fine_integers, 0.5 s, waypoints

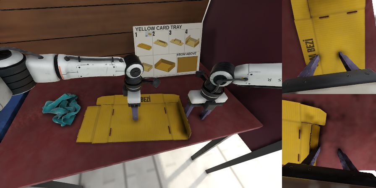R 429 -251 12, 0 0 -100, 5 -100 0, 74. L 468 28 15, 1 0 -100, -100 -4 -1, 84. Base. Head 0 49. Camera 146 0 497, 66 0 -75, 0 -100 0
42863,-25110,1209,-31399,-765,-55,7420,46788,2774,1535,-22540,21723,-138,8369,0,0,0,-11,8496

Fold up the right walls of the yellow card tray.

42840,-24061,1936,-31384,-778,-18,7463,46727,2659,530,-22546,21677,-245,8358,-2,-14,-4,-22,8479
